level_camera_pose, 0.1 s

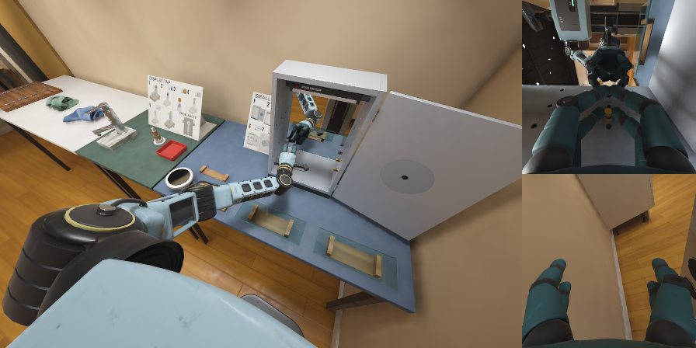R 143 863 -309, -25 40 -88, -77 46 43, 112, tips 19 -66 131, 19 66 131, -19 66 131, -19 -66 131. L 133 514 603, 26 0 96, 0 100 0, 0, tips 19 7 130, 19 -6 130, -19 -13 132, -19 11 132. Base. Camera 1479, 0 76 65, 100 0 0
R536716173475540412423546543112t500500500i500500500m500500500r500500500 L533628401526500596500600500000t500500500i500500500m500500500r500500500 B500500500

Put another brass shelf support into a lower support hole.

L533629401526500597500600500000t500499499i500503499m500507498r500493497
